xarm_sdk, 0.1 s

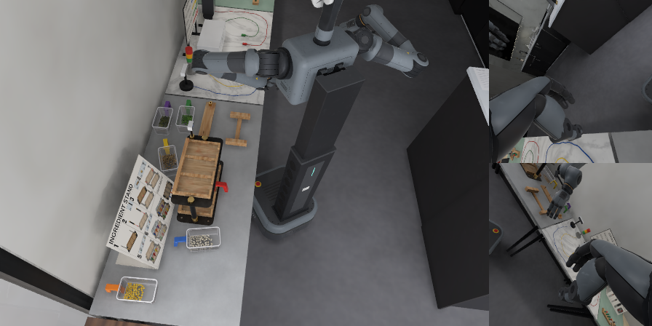R 330 -399 380, 29 -11 -95, 33 94 0, 44, tips 16 16 124, 26 77 125, 6 77 124, -13 41 66. L 325 1 188, 34 -3 -94, 14 99 2, 44, tips 17 -16 123, 26 -76 125, 6 -77 125, -15 -77 121. Base. Camera -784 790 1462, 47 -28 -84, -44 -90 5
right.set_servo_cartesian([330.3, -398.9, 379.8, -179.9, 18.1, 160.6])
right.set_gripper_position(390)
right.move_thumb(16.4, 16.1, 123.8)
right.move_index(26.2, 76.7, 125.0)
right.move_middle(5.6, 76.8, 124.5)
right.move_ring(-13.1, 40.5, 66.4)
left.set_servo_cartesian([325.2, 1.3, 188.1, 178.9, 19.6, 171.7])
left.set_gripper_position(391)
left.move_thumb(16.9, -16.0, 123.4)
left.move_index(26.2, -76.5, 125.2)
left.move_middle(5.6, -76.9, 124.7)
left.move_ring(-15.3, -77.3, 120.9)
base.move(0.0, 0.0, 0.0)

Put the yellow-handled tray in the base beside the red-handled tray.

right.set_servo_cartesian([329.8, -398.2, 380.2, -179.8, 18.1, 160.6])
right.move_thumb(16.5, 16.2, 123.8)
right.move_ring(-13.2, 40.5, 66.1)
left.set_servo_cartesian([332.3, 33.7, 178.1, 178.3, 20.1, 180.5])
left.set_gripper_position(393)
left.move_thumb(17.0, -16.0, 123.4)
left.move_index(26.3, -76.3, 125.1)
left.move_middle(5.6, -77.1, 124.8)
left.move_ring(-15.7, -77.7, 121.0)
base.move(-0.1, 0.0, 0.0)
